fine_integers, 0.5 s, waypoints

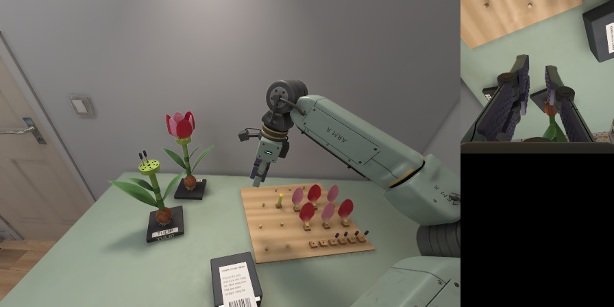R 651 39 258, 1 18 -98, -100 2 -1, 19. Base. Head 14 31. Camera 243 22 590, 83 21 -52, 24 -97 0
65136,3889,25815,-21036,21447,1838,1874,0,0,0,2438,5486

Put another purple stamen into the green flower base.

66678,-13150,19376,-17025,24325,1263,1877,-1,-5,-1,2416,5493
